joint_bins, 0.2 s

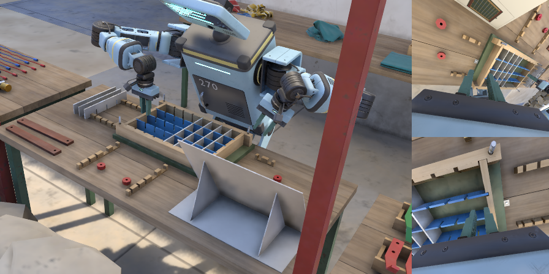R joints 132 52 -103 137 -86 82 84, 354 -197 82, 0 1 -100, 0 -100 -1, 18. L joints 113 86 -62 120 122 -93 -129, 369 347 208, 0 -44 -90, 19 -88 43, 30. Torso joints 390. Base. Camera 1591 933 960, -72 -47 -51, -58 81 5

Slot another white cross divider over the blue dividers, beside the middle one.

133 168 123 131 126 135 92 42 128 128 128 128 128 128 128 70 127 128 128 128
